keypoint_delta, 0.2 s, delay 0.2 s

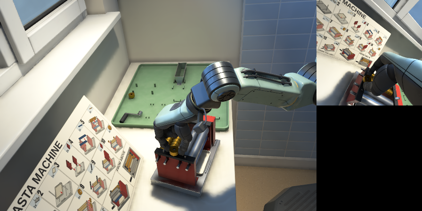R -18 566 569, 0 100 0, -88 0 47, 10, tips 19 36 148, 21 76 150, 9 55 75, -14 51 68. Base. Camera 720, -7 59 81, 99 11 0

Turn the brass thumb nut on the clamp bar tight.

R501500500504501502491500497t499498500i500502500m500500500r500499500 B500500500
